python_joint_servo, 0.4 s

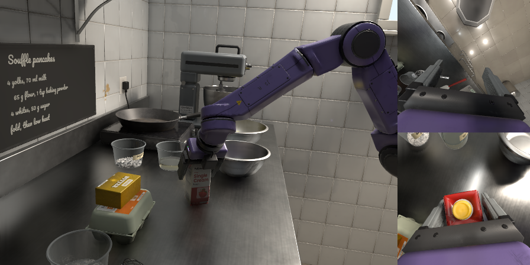R joints 155 17 -31 98 120 57 85, 411 -616 982, -14 -53 -84, -97 26 0, 80. L joints 154 -12 54 50 33 -132 98, 417 -77 1251, 0 0 -100, 0 100 0, 94. Torso joints 691. Camera 885 41 1320, -56 -78 -27, -82 57 6
right.servo_j([2.704, 0.303, -0.535, 1.715, 2.092, 0.990, 1.481])
right.gripper.move(0.080)
left.servo_j([2.684, -0.210, 0.950, 0.873, 0.579, -2.300, 1.717])
left.gripper.move(0.094)
torso.move(0.691)

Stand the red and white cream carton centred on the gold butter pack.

right.servo_j([2.695, 0.314, -0.538, 1.713, 2.088, 0.977, 1.489])
right.gripper.move(0.064)
left.servo_j([2.683, -0.212, 0.950, 0.871, 0.580, -2.302, 1.718])
